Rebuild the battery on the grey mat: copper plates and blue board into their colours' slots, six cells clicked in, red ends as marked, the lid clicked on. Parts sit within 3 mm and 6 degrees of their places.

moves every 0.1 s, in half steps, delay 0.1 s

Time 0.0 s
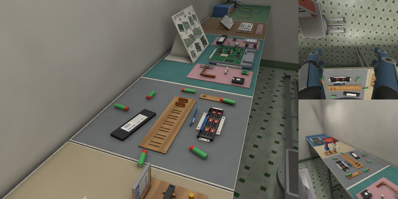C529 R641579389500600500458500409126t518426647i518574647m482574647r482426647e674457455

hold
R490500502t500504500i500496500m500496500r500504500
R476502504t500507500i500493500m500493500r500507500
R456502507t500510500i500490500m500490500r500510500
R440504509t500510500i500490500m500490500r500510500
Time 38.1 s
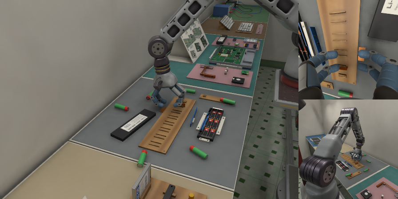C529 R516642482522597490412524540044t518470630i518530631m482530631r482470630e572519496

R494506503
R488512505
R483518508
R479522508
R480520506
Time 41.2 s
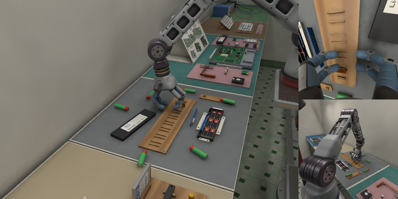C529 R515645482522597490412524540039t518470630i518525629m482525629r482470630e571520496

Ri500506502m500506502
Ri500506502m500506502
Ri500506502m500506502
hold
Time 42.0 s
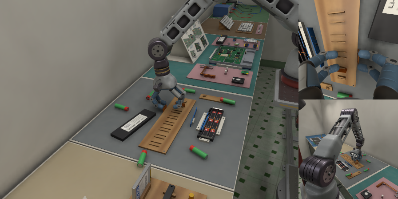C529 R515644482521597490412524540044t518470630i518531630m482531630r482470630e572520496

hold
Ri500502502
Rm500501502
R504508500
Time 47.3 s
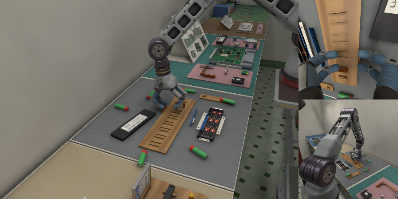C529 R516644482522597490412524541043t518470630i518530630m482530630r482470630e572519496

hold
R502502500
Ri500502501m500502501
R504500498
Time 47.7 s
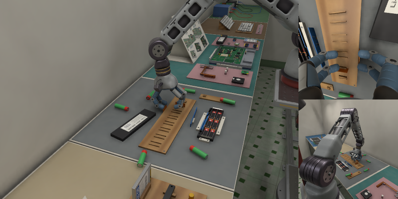C529 R516644482522597490412524541044t518470630i518530630m482530630r482470630e572519496

hold
R502500500
R502500500
R502498500
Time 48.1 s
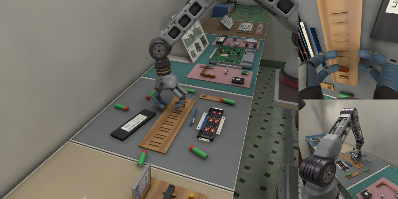C529 R517644481522597490412524541045t518470630i518531631m482531631r482470630e572519496

R500496500m500501500
R498494500i500499499m500499499
R498490500
R496480502502500504500
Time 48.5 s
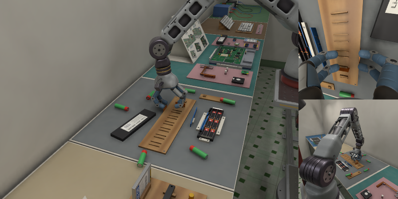C529 R517643481522597490412524541045t518470630i518531631m482531631r482470630e572518496

R492472503505500508500m500499500
R486474505507500513500
R483480508510500519500
R481480508510500523500
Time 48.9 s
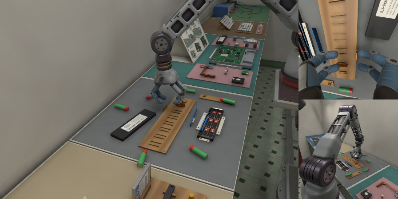C529 R514638483515599494411516542044t518470630i518530630m482530630r482470630e575515495

R481484508510500523500
R486490505508500515500
R492494503503500508500
hold
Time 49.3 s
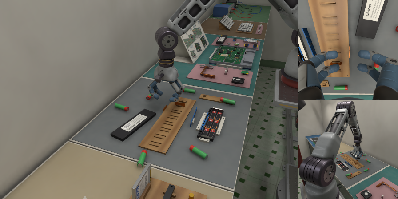C529 R510635484502600500409501542044t518470630i518530630m482530630r482470630e579509494

R500500502500500502500
hold
R500500500
hold
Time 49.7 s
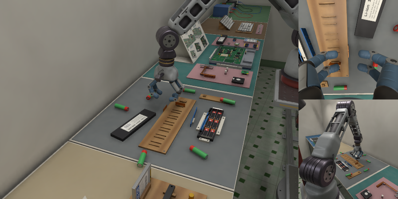C529 R510635484500600500409500542044t518470630i518530630m482530630r482470630e580509494

hold
Rt500500501i500500501r500500501
Rt500495506i500505506m500505506r500495506
Rt500485513i500518514m500519514r500481514
Rt500469516i500533516m500534516r500466516
Rt500466510i500536509m500536509r500464509
Rt500473503
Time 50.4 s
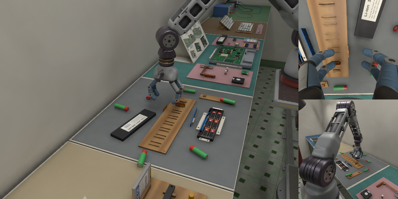C529 R510635484500600500409500542079t518454644i518549644m482549644r482451644e580509494

Rt500486499i500512499m500511499r500489499
Rt500494499
Ri500501500
Rt500504500i500497500m500497500r500503500
Rt500508500i500493500m500493500r500506500
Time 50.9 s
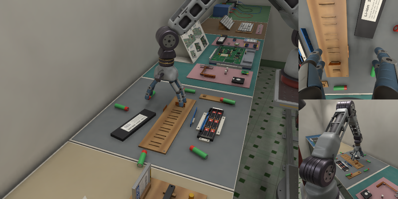C529 R510635484500600500409500542126t518426647i518574646m482574646r482426646e580509494

Rt500511500i500491500m500491500r500509500
Rt500510500i500490500m500490500r500510500
Rt500508500i500490500m500490500r500510500
Rt500506500i500490500m500489500r500511500
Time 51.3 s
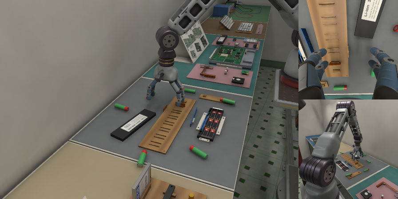C529 R510635484500600500409500542107t518439647i518563647m482562646r482438647e580509494

Rt500505500i500489500m500489500r500511500
Rt500505500i500489500m500489500r500511500
Rt500506500i500489500m500489500r500511500
Rt500507500i500489500m500488500r500511500
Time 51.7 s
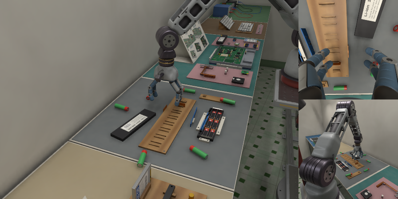C529 R510635484500600500409500542087t518446647i518550647m482549646r482451647e580509494

Rt500508500i500488500m500488500r500512500
Rt500508500i500488500m500488500r500512500
Rt500508500i500488500m500488500r500512500
Rt500508500i500488500m500488500r500512500
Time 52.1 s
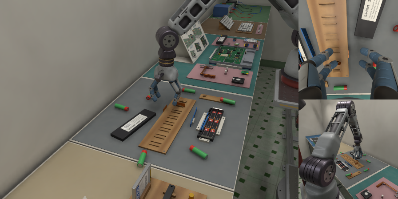C529 R510635484500600500409500542064t518456647i518536647m482535646r482464647e580509494

Rt500509500i500488500m500489500r500512500
Rt500510500i500495500m500495500r500505500
Rt500510500i500495500m500496500r500505500
Rt500511500
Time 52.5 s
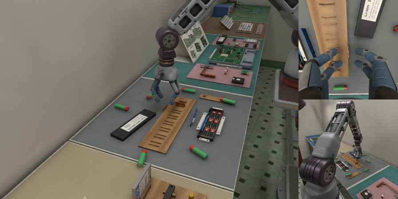C529 R510635484500600500409500542042t518467647i518525647m482524646r482476647e580509494

Rt500502499i500496499m500497499r500504499
Rt500505498i500491498m500491498r500509498
Rt500503500i500499500m500499500r500500501
Rt500503500i500499500m500499500r500501500
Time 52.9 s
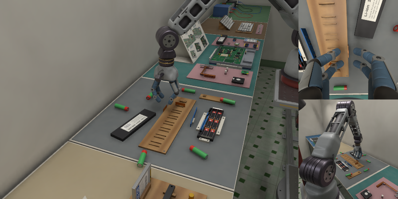C529 R510635484500600500409500542028t518475646i518519646m482519645r482482646e580509494

Rt500505499i500495498m500495498r500505498
Rt500501500i500503501m500503501r500497500
Rr500496501
Rt500499501
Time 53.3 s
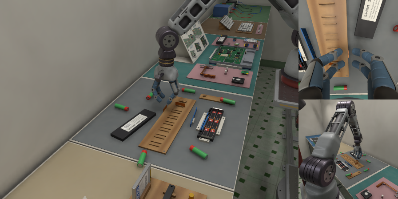C529 R510635484500600500409500542024t518479646i518518646m482518646r482482646e580509494

hold
hold
R500500500500498500500
hold
hold
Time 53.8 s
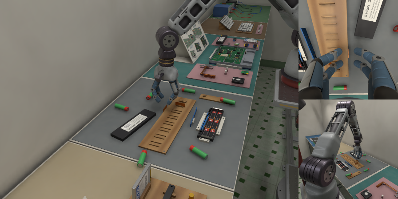C529 R510635484500600500409500542028t518478647i518522647m482522647r482478647e580509494

hold
hold
hold
R500498500
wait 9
R500500500500498500500
hold
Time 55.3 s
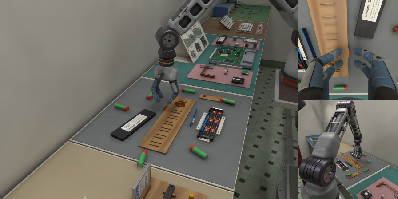C529 R510635484500600500409500542028t518478647i518522647m482522647r482478647e580509494

hold
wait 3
R500506500t500503500i500496500m500496500r500504500
R500514500500502500500t500505500i500494500m500495500r500505500
R500526500t500505500m500495500r500505500
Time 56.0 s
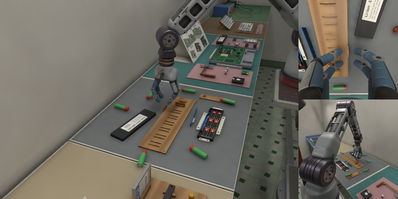C529 R510635484500600500409500541027t518479647i518522647m482522647r482479647e580509494

R500534500t500505500i500494500m500495500r500505500
R500536500t500501499i500498499m500498499r500502499
R500530500t500504499i500492498m500493498r500507498
R500518500t500501500i500499500m500499500r500502500
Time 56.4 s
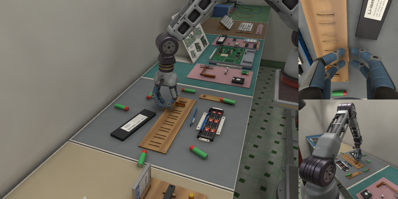C529 R510641484500600500409500542015t518484646i518515647m482516647r482484647e577512494

R500508500t500501500i500498499m500498499r500502499
Rt500505498i500492497m500492497r500508497
Rt500499500i500501500m500501500r500499500
Rt500502499i500497499m500497499r500503499
